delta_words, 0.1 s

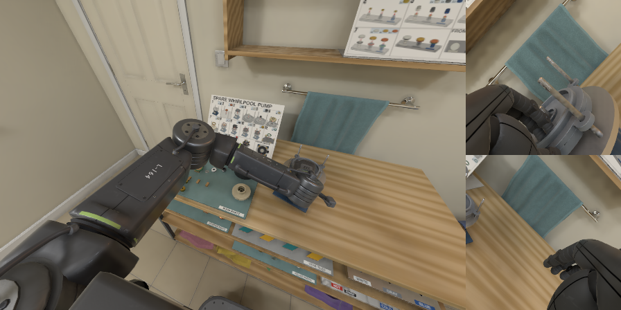R 477 228 146, 0 100 0, 31 0 95, 81, tips 13 -10 103, 18 89 104, 3 90 105, -11 90 102, -24 88 86. L 256 439 371, 16 90 40, -44 43 -79, 12, tips 13 -27 104, 20 -52 105, 6 -53 106, -9 -36 47, -18 -35 42. Base. Head 18 42. Camera 610, 0 67 74, 100 0 0

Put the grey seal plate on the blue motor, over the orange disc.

R right 0 tipaway 0 L left 1 down 6 tipaway 0 close 12t502483494i499509497m499509496r500501500l500500500 B500500500
